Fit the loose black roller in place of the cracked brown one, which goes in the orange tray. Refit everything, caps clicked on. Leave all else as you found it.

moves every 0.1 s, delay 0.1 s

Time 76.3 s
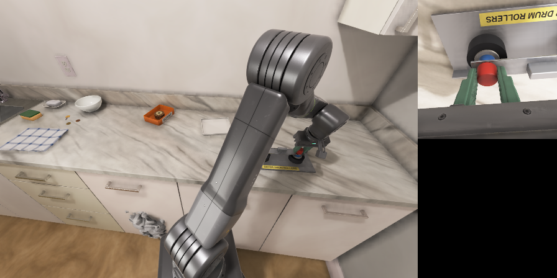C540 R595630384503594534400500507043e528521324

hold
hold
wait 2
R499491500
R498481500
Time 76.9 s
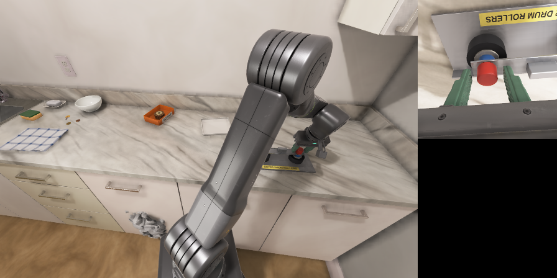C540 R595629385502594534400500507044e528521324

R494469499
R487462500500500500504
R472465501
R459474502
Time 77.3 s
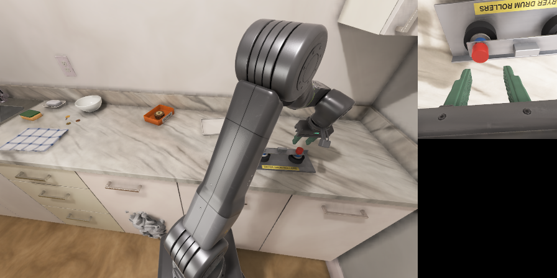C540 R589615385502594534400500507044e519515318

R451487502499500500500
R448499502
R447507502
R447512502499500501500
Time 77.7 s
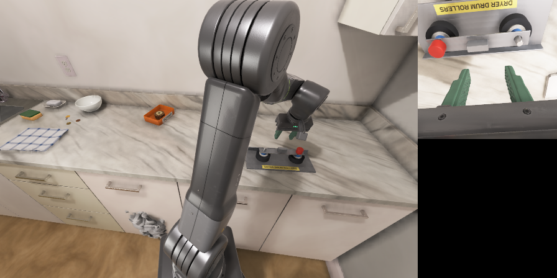C540 R567613386503594533400501507048e506511311

R449517502
R450520502
R451523502
R453525502499500500500
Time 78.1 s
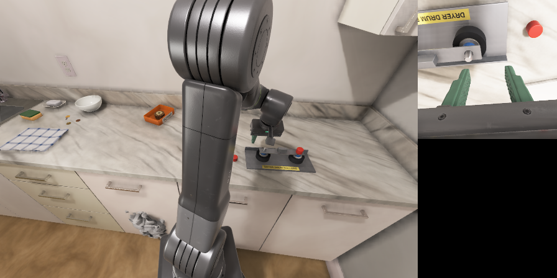C540 R545622387502595532400500507048e499509309

R456528502
R459530501
R470528501
R483523500
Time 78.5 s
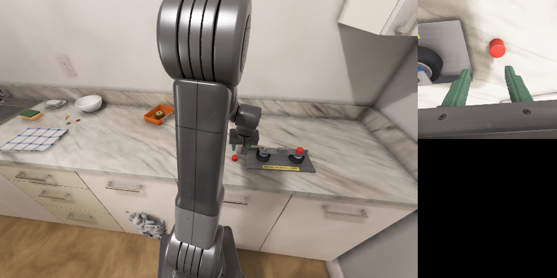C540 R528635387503595531400501507048e496510314

R493513500
hold
hold
hold
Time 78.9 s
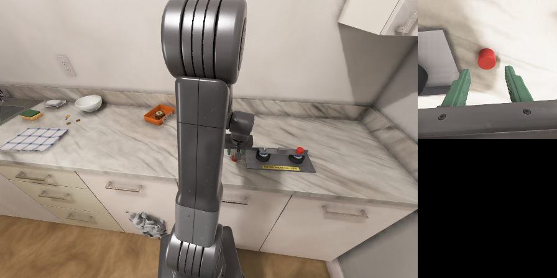C540 R526638387502595531400500507048e496511317

hold
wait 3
R500510499
R500519499499500500500
R500520500
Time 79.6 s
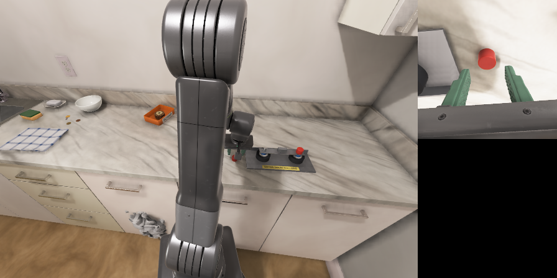C540 R527641387502595531400500507048e497512321

R500515500
R499508499
hold
hold
